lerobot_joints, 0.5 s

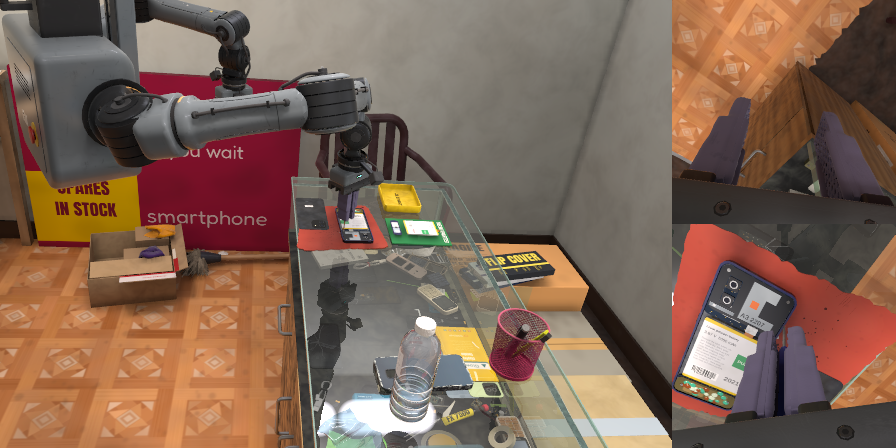R joints 111 40 -119 97 -73 14 42, 517 -259 1031, 0 0 -100, -97 -23 0, 9. L joints 107 46 -106 107 -84 10 60, 472 251 1061, 0 0 -100, 100 0 0, 50. Torso joints 461. Base. Camera -260 -1246 1723, 52 69 -50, 82 -56 9
{"right_j1.pos": 110.6, "right_j2.pos": 39.8, "right_j3.pos": -118.5, "right_j4.pos": 96.9, "right_j5.pos": -73.2, "right_j6.pos": 13.6, "right_j7.pos": 42.0, "right_grip.pos": 10, "left_j1.pos": 107.2, "left_j2.pos": 46.0, "left_j3.pos": -105.6, "left_j4.pos": 107.2, "left_j5.pos": -83.7, "left_j6.pos": 10.4, "left_j7.pos": 60.3, "left_grip.pos": 53, "t1.pos": 461.1, "forward.pos": 0.0, "left.pos": 0.0, "turn_left.pos": 0.0}

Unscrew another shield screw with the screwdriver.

{"right_j1.pos": 110.9, "right_j2.pos": 41.0, "right_j3.pos": -118.8, "right_j4.pos": 97.3, "right_j5.pos": -73.6, "right_j6.pos": 13.6, "right_j7.pos": 106.2, "right_grip.pos": 0, "left_j1.pos": 107.3, "left_j2.pos": 45.9, "left_j3.pos": -105.5, "left_j4.pos": 107.2, "left_j5.pos": -83.9, "left_j6.pos": 10.6, "left_j7.pos": 60.3, "left_grip.pos": 53, "t1.pos": 460.0, "forward.pos": -0.1, "left.pos": 0.0, "turn_left.pos": 0.0}
